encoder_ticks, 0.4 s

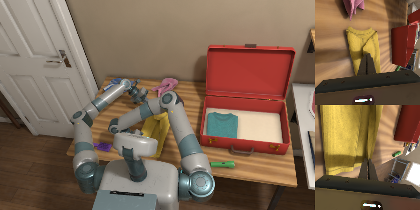R joints 102 -17 -110 94 118 -108 113, 386 43 787, -10 -70 -70, -9 -70 71, 4. L joints 78 31 -74 74 115 -72 29, 703 66 800, -9 -69 -71, -9 -71 70, 2. Torso joints 516. Base. Camera -439 -251 2050, 67 18 -72, 14 -98 -11
3207,1853,794,3114,3396,823,3335,4,2932,2405,1208,2887,3356,1223,2376,2,516,0,0,2048

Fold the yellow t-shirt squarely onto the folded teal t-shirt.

3209,1857,794,3122,3397,824,3338,2,2930,2396,1210,2885,3357,1226,2383,0,516,0,0,2048
